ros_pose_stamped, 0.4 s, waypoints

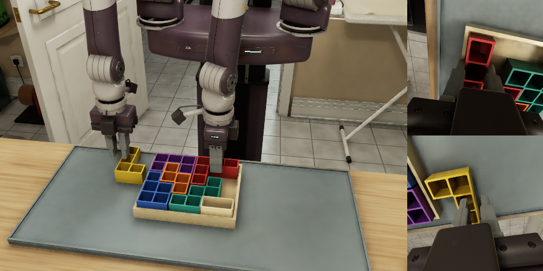R 370 -230 69, 0 0 -100, -1 -100 0, 20. L 363 7 57, 0 0 -100, 100 1 0, 32. Base. Camera 1099 91 650, -81 -13 -57, -15 99 -1
right_pose: {position: {x: 0.3697, y: -0.2303, z: 0.0692}, orientation: {x: -1.000, y: 0.005, z: 0.002, w: 0.000}}
right_gripper: {position: 0.0200}
left_pose: {position: {x: 0.3634, y: 0.0073, z: 0.0575}, orientation: {x: -0.704, y: -0.710, z: 0.001, w: 0.000}}
left_gripper: {position: 0.0319}
base: {forward: 0.0000, left: 0.0000, turn_left: 0.000}

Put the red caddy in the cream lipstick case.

right_pose: {position: {x: 0.3696, y: -0.2301, z: 0.0693}, orientation: {x: -1.000, y: 0.005, z: 0.002, w: 0.000}}
left_pose: {position: {x: 0.3632, y: 0.0074, z: 0.0547}, orientation: {x: -0.704, y: -0.710, z: 0.000, w: -0.001}}
left_gripper: {position: 0.0222}
